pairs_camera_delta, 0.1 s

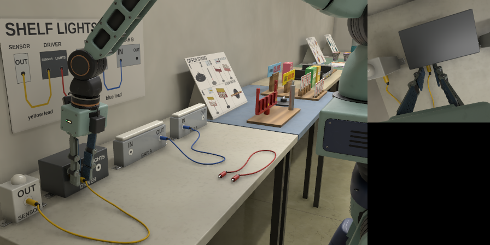R -254 128 894, -15 93 34, 51 -23 83, 28. Base. Camera 1200, 0 -96 -27

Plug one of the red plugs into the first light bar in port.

position x=+13 y=-19 z=-7 rotation rx=+0.0 ry=-1.5 rz=-0.4 | base forward=+0 left=+0 turn_left=+0.0
